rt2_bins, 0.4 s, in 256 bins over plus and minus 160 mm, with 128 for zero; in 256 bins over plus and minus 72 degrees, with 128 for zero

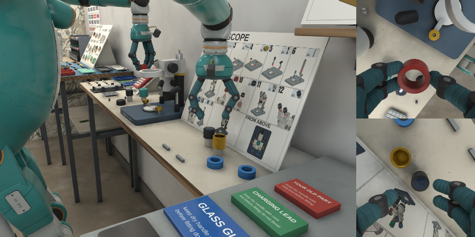R 449 -336 93, 0 -1 -100, -78 63 0, 44, tips 0 -32 145, 12 30 146, -12 30 146. L 443 105 161, 0 0 -100, -89 -45 0, 30, tips 0 23 144, 12 -23 146, -12 -24 146. Base. Camera 34 -898 305, 46 83 -31, 87 -49 0

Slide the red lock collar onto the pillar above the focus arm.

0 128 128 128 128 128 128 165 128 128 128 128 128 128 128 128 128 148 104 198 128 128 128 225 128 128 128 128 128 128 128 128 128 128 128 128
